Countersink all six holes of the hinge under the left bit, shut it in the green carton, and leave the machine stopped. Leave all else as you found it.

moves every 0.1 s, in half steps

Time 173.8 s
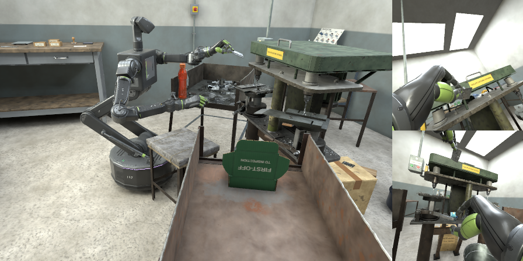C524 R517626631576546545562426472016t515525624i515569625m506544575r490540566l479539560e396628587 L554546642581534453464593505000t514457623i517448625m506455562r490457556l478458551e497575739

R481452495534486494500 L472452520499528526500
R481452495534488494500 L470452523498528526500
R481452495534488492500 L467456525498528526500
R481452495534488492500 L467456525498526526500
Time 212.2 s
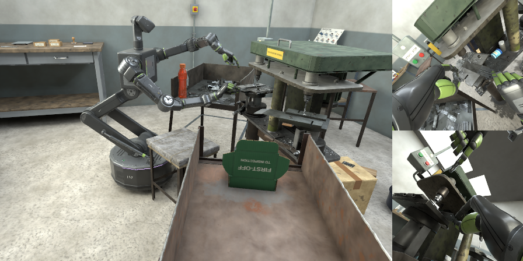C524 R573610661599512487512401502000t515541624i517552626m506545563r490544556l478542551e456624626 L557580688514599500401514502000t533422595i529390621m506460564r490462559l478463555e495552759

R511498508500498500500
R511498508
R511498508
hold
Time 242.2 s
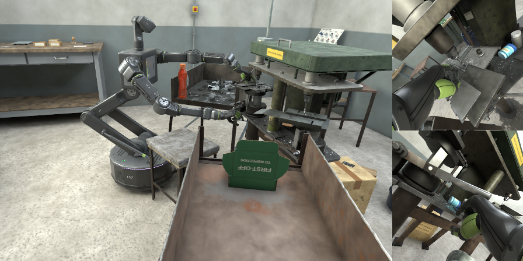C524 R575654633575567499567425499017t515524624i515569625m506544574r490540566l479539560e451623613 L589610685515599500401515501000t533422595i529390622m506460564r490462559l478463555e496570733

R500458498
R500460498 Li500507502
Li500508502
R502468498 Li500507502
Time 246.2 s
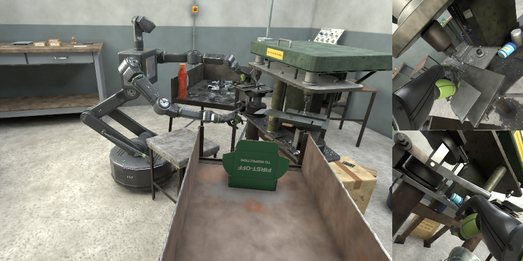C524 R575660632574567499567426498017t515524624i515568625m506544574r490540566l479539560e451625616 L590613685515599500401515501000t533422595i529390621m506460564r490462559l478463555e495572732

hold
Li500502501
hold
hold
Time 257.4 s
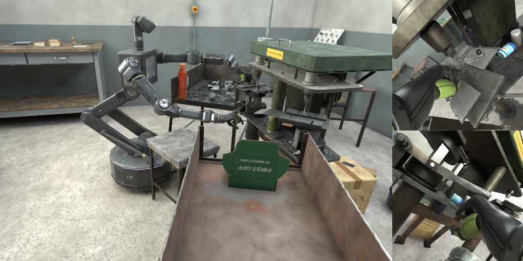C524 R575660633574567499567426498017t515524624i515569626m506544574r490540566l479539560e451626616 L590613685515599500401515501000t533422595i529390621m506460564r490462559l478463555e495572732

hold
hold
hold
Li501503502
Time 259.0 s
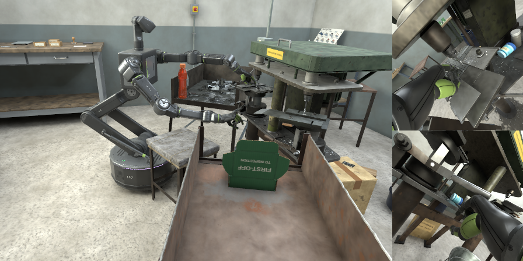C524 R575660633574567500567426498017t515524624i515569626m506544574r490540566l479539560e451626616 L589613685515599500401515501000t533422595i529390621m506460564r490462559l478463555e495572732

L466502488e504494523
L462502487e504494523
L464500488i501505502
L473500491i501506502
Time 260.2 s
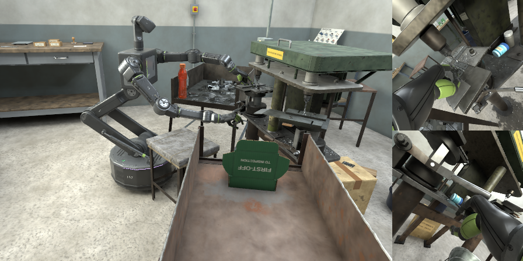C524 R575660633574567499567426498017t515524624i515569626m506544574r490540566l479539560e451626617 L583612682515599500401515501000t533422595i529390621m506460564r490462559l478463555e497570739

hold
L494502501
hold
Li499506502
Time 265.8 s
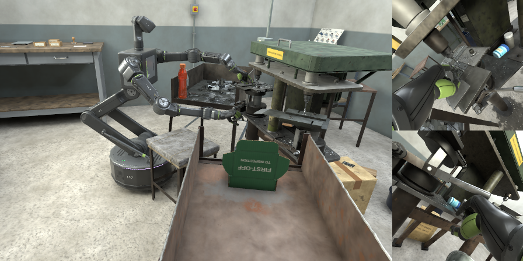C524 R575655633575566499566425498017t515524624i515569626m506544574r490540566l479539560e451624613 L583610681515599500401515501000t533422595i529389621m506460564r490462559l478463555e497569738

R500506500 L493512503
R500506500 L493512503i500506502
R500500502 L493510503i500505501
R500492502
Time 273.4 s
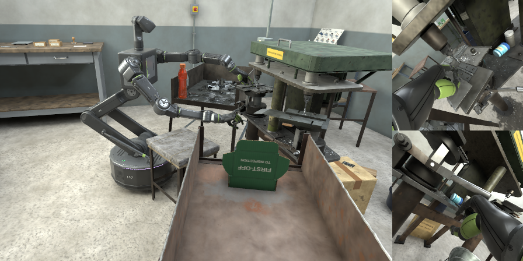C524 R575660633574567499567426498017t515524624i515569626m506544574r490540566l479539560e451626617 L584612683515599500401515502000t533422595i529389621m506460564r490462559l478463555e497571739

hold
hold
Li500504501
hold
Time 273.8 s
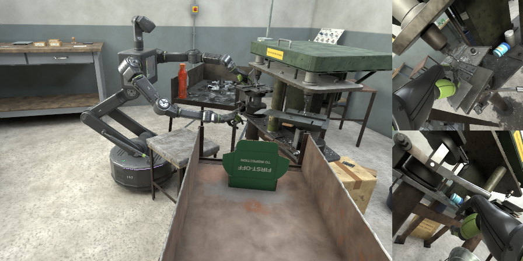C524 R575660633574567500567426498017t515524624i515569626m506544574r490540566l479539560e451626617 L584612683515599500401515502000t533422595i529389621m506460564r490462559l478463555e497571739

Li500505501
hold
hold
Li499505502
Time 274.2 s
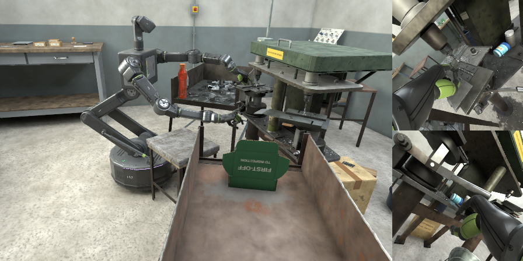C524 R575660633574567500567426498017t515524624i515569626m506544574r490540566l479539560e451626617 L584613683515599500401515502000t533422595i529390621m506460564r490462559l478463555e497571739

Li499506502
hold
hold
Li499506503
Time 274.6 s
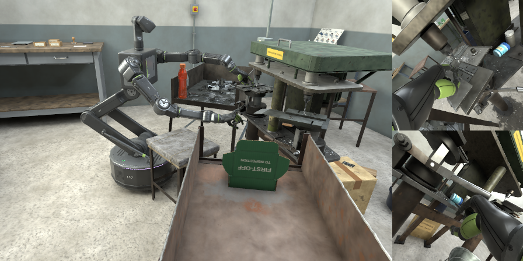C524 R575660633574567500567426498017t515524624i515569626m506544574r490540566l479539560e451626617 L584612683515599500401515502000t533422595i529390621m506460564r490462559l478463555e497571739

Li499505503
hold
hold
Li500504501
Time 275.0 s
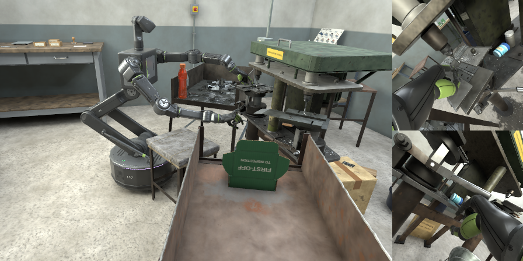C524 R575660633574567499567426498017t515524624i515569626m506544574r490540566l479539560e451626617 L584612683515599500401515502000t533422595i528390622m506460564r490462559l478463555e497571739

hold
hold
hold
hold
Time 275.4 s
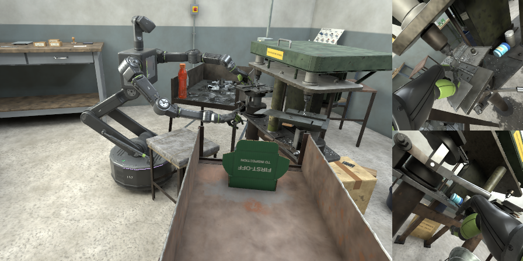C524 R575660633574567500567426498017t515524624i515569626m506544574r490540566l479539560e451626617 L584612683515599500401515502000t533422595i529390622m506460564r490462559l478463555e497571739

L499502506
L503502507
L501502506
hold
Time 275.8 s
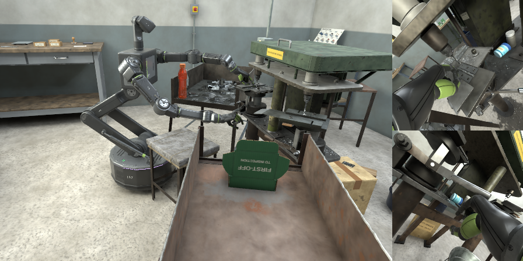C524 R575660633574567499567426498017t515524624i515569626m506544574r490540566l479539560e451626617 L585612683515599500401515502000t533422595i529392622m506460564r490462559l478463555e497571738

hold
Li499502500
Li499501500
L493502505
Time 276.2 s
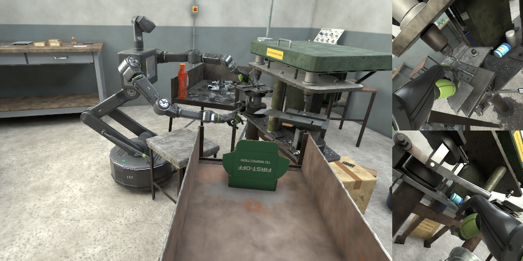C524 R575660633574567499567426498017t515524624i515569626m506544574r490540566l479539560e451626617 L585612683515599500401515502000t533422595i529392621m506460564r490462559l478463555e497571738

Li499502501
Li500502501
Li500502501
Li500501501
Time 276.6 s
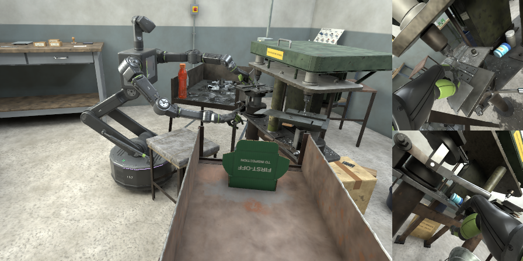C524 R575660633574567500567426498017t515524624i515569626m506544574r490540566l479539560e451626617 L585612683515599500401515502000t533422595i528391622m506460564r490462559l478463555e497571738

hold
Li500501500
Li500501500
hold
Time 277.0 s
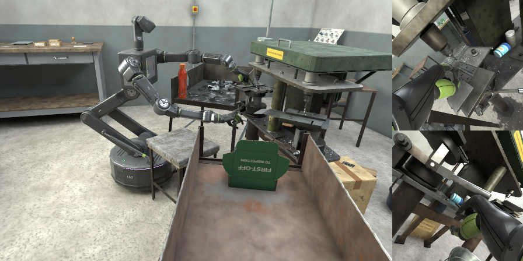C524 R575660633574567500567426498017t515524624i515569626m506544574r490540566l479539560e451626617 L585612683515599500401515502000t533422595i529390621m506460564r490462559l478463555e497571738

hold
hold
hold
hold
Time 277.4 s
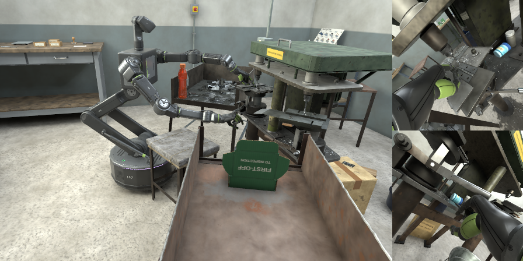C524 R575660633574567500567426498017t515524624i515569626m506544574r490540566l479539560e451626617 L585612683515599500401515502000t533422595i529390621m506460564r490462559l478463555e497571738

hold
hold
hold
hold
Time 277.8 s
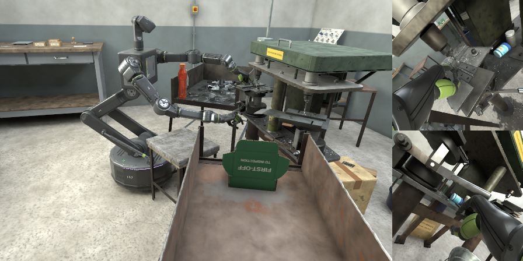C524 R575660633574567500567426498017t515524624i515569626m506544574r490540566l479539560e451626617 L585612683515599500401515502000t533422595i529390621m506460564r490462559l478463555e497571738

hold
hold
hold
hold
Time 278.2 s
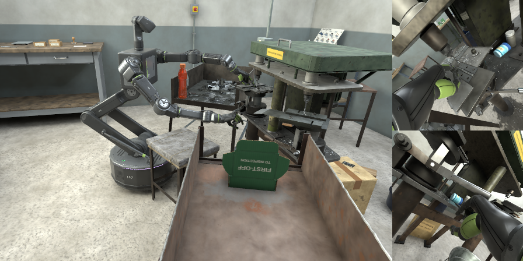C524 R575660633574567500567426498017t515524624i515569626m506544574r490540566l479539560e451626617 L585612683515599500401515502000t533422595i529390621m506460564r490462559l478463555e497571738

Li500501501
hold
Li500502501
hold
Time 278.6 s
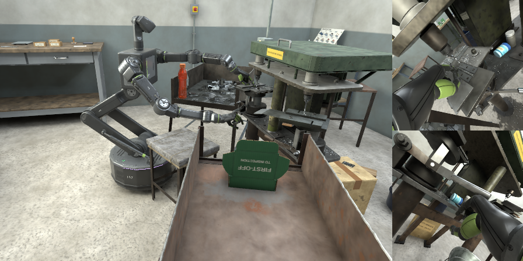C524 R575660633574567499567426498017t515524624i515569626m506544574r490540566l479539560e451626617 L585612683515599500401515502000t533422595i529390621m506460564r490462559l478463555e497571738

hold
hold
hold
hold
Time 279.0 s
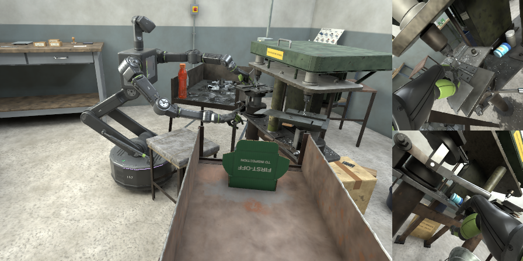C524 R575660633574567499567426498017t515524624i515569626m506544574r490540566l479539560e451626617 L585612683515599500401515502000t533422595i529390621m506460564r490462559l478463555e497571738

hold
hold
L495500507
L497500508
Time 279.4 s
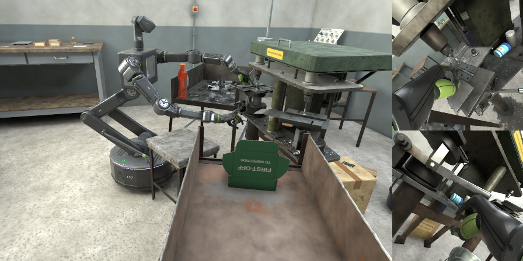C524 R575660633574567500567426498017t515524624i515569626m506544574r490540566l479539560e451626617 L585612683515599500401515502000t533422595i529390621m506460564r490462559l478463555e497571738

hold
hold
R502472502 Li499502501
R502466502 L493498505
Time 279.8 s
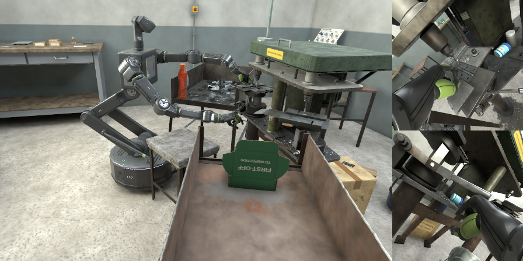C524 R575660633574567499567426498017t515524624i515569626m506544574r490540566l479539560e451626616 L585612683515599500401515502000t533422595i529390622m506460564r490462559l478463555e497571737

R502460502 L493496505
R502460502 L495496507
R502460502 L495496507
R502460502 L493496505
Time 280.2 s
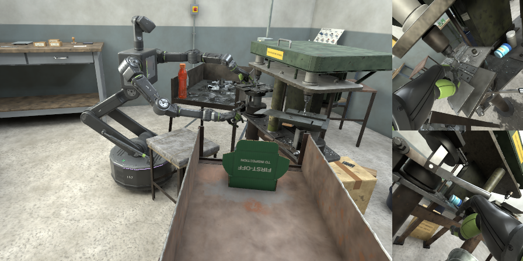C524 R575657633574567499567426498017t515524624i515569626m506544574r490540566l479539560e450625615 L586611683515599500401515502000t533422595i529390622m506460564r490462559l478463555e497570737

R502458502 L493496505
R502458500 L493496505i500502500
R502458500 L493496505
R502458500 L493496505
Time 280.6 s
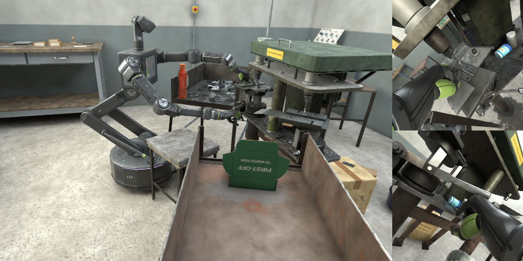C524 R575654633575566499566425498017t515524624i515569626m506544574r490540566l479539560e450624613 L586610683515599500401515502000t533422595i529390621m506460564r490462559l478463555e497570737

R502460500
R502464500 Li499503501
R502462500
Li499504502
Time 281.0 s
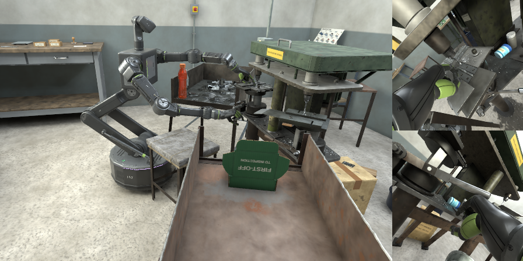C524 R575654633575567499567425499017t515524624i515569626m506544574r490540566l479539560e450624613 L586610683515599500401515502000t533422595i529390621m506460564r490462559l478463555e497570737

Ri500500499
hold
Li500503501
hold
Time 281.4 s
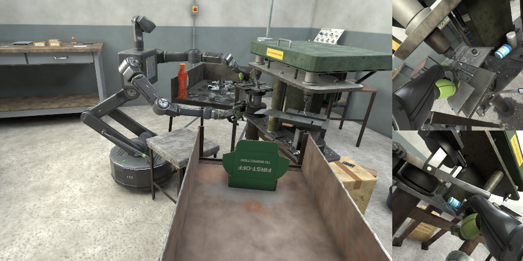C524 R575654633575567498567425499017t515524624i515569625m506544574r490540566l479539560e450624613 L586610683515599500401515502000t533422595i529390621m506460564r490462559l478463555e497570737

hold
R502464500
R502470500
R502480500i500500501 L491504505
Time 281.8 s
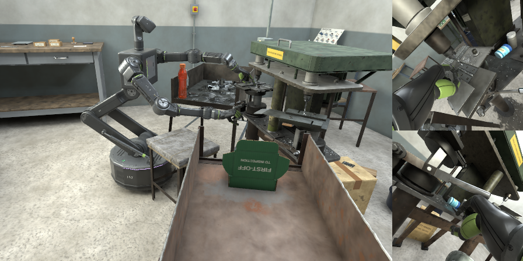C524 R575654633575566498566425499017t515524624i515569625m506544574r490540566l479539560e450624613 L586610683515599500401515502000t533422595i529390621m506460564r490462559l478463555e497570737

R502490500i499500501 L491508505
R500502500 L493510503
R500506500i500499500 L493512503
R500506502 L493512503
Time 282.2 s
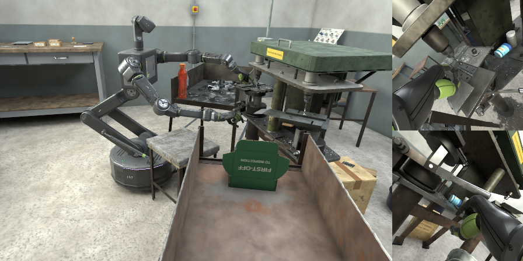C524 R575658632575567499567425498017t515524624i515569626m506544574r490540566l479539560e450626616 L585612683515599500401515502000t533422595i529389621m506460564r490462559l478463555e497571737

R500498502 Li500504502
R500490502
hold
hold
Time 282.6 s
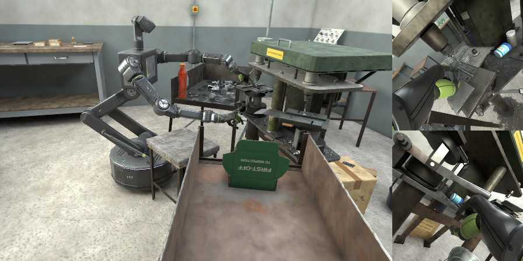C524 R575660632574567499567426498017t515524624i515569626m506544574r490540566l479539560e450627617 L586612683515599500401515502000t533422595i529390622m506460564r490462559l478463555e497571737

R502478502
Re509486495
L493502505
hold
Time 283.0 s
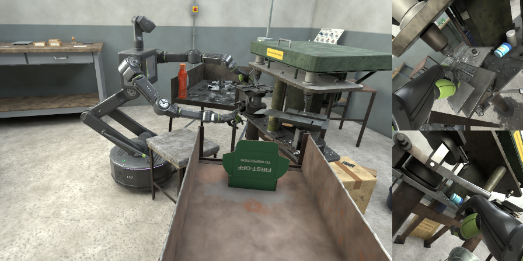C524 R575660632574567499567426498017t515524624i515569626m506544574r490540566l479539560e451626617 L586612683515599500401515502000t533422595i529390622m506460564r490462559l478463555e497571737

hold
hold
hold
hold
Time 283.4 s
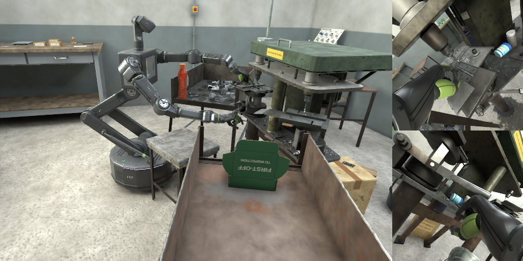C524 R575660632574567499567426498017t515524624i515569626m506544574r490540566l479539560e451626617 L586612683515599500401515502000t533422595i529390622m506460564r490462559l478463555e497571737

Li500503501
hold
hold
Li500504501
